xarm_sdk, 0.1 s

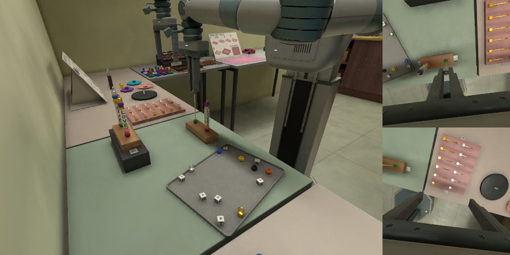R 459 -422 254, 0 0 -100, 0 -100 0, 128. L 519 -154 180, 0 0 -100, -14 -99 0, 14. Base. Camera 970 408 400, -53 -70 -47, -78 62 -4
right.set_servo_cartesian([458.6, -422.0, 254.3, -179.9, 0.1, -0.1])
right.set_gripper_position(850)
left.set_servo_cartesian([518.9, -153.6, 179.9, 180.0, 0.1, -8.2])
left.set_gripper_position(93)
base.move(0.0, 0.0, 0.0)

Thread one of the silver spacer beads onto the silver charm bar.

right.set_servo_cartesian([458.8, -422.0, 254.3, -179.8, 0.1, -0.1])
left.set_servo_cartesian([519.4, -153.2, 171.1, 179.9, 0.2, -8.2])
left.set_gripper_position(74)
base.move(0.0, -0.1, 0.0)
